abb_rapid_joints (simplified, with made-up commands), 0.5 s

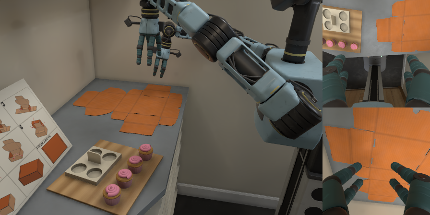R joints 100 58 -94 73 -88 85 91, 585 -402 1013, 20 2 -98, -24 97 -3, 54, tips 19 -35 131, 19 35 131, -19 35 131, -19 -35 131. L joints 127 -13 -114 29 -45 107 -49, 519 -25 1200, 0 0 -100, 0 -100 0, 112, tips 19 66 131, 19 -66 131, -19 -66 131, -19 66 131. Torso joints 680. Base. Camera 250 870 1463, 21 -87 -45, -97 -25 3
T_ROB_R: MoveAbsJ [100.4,57.8,-93.9,72.8,-88.4,84.6,90.8], v10, fine, tool0;
T_ROB_R: g_MoveTo 53.6;
T_ROB_R: Set_thumb [18.6,-34.8,131.5];
T_ROB_R: Set_index [18.6,35.0,131.2];
T_ROB_R: Set_middle [-18.6,35.0,131.2];
T_ROB_R: Set_ring [-18.6,-34.9,131.2];
T_ROB_L: MoveAbsJ [126.6,-13.1,-114.4,28.5,-45.0,107.0,-49.3], v10, fine, tool0;
T_ROB_L: g_MoveTo 111.7;
T_ROB_L: Set_thumb [18.6,66.1,131.0];
T_ROB_L: Set_index [18.6,-66.1,131.0];
T_ROB_L: Set_middle [-18.6,-66.1,131.0];
T_ROB_L: Set_ring [-18.6,66.1,131.0];
Set_torso [680.1];
Set_base [0.0,0.0,0.0];

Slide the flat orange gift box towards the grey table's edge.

T_ROB_R: MoveAbsJ [100.7,57.6,-93.9,73.6,-88.6,85.0,91.8], v150, fine, tool0;
T_ROB_R: g_MoveTo 53.9;
T_ROB_R: Set_thumb [18.6,-34.8,131.4];
T_ROB_R: Set_index [18.6,35.3,131.2];
T_ROB_R: Set_middle [-18.6,35.3,131.2];
T_ROB_R: Set_ring [-18.6,-34.5,131.2];
T_ROB_L: MoveAbsJ [127.2,-11.3,-114.3,31.0,-44.8,106.2,-49.0], v150, fine, tool0;
Set_base [5.6,-63.6,-0.1];
